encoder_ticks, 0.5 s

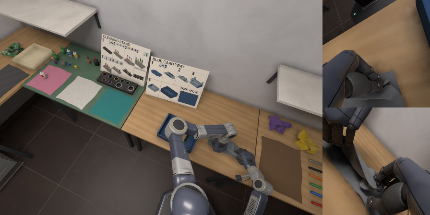R joints 64 -18 -64 116 11 -54 -34, 467 -85 32, 36 11 -93, 86 35 38, 16, tips 15 31 124, 21 62 125, 4 62 125, -12 62 122, -28 62 110. L joints 22 85 -102 81 94 -76 -109, 489 76 36, 51 5 -86, 83 24 50, 0, tips 14 -43 126, 20 -52 126, 4 -50 127, -13 -47 122, -28 -49 110. Torso joints 500. Base. Camera 61 334 1004, 48 15 -86, 37 -93 5
2772,1843,1322,3363,2179,1436,1660,16,15,31,124,21,62,125,4,62,125,-12,62,122,-28,62,110,2299,3010,892,2969,3120,1188,809,0,14,-43,126,20,-52,126,4,-50,127,-13,-47,122,-28,-49,110,500,0,0,2048

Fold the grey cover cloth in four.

2792,2007,1277,3405,2257,1331,1670,31,15,24,124,21,70,125,4,70,125,-12,71,122,-28,73,110,2274,3059,914,2944,3163,1143,812,0,18,-71,115,19,-36,120,5,-41,122,-13,-47,122,-28,-49,110,499,0,0,2048
